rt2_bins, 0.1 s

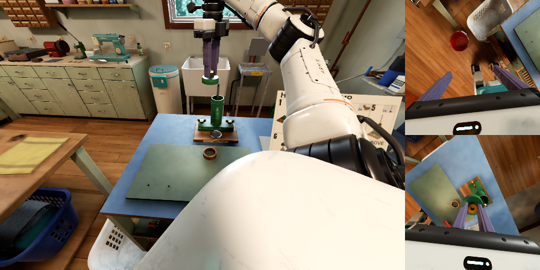R 435 -573 310, 0 1 -100, -13 -99 -1, 28. L 338 158 288, 0 0 -100, 0 -100 0, 128. Base. Head -55 40. Camera 119 -70 492, 44 -62 -65, -82 -58 0

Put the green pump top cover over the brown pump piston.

0 125 118 127 128 128 128 255 128 128 128 128 128 128 0 128 128 128 128 128
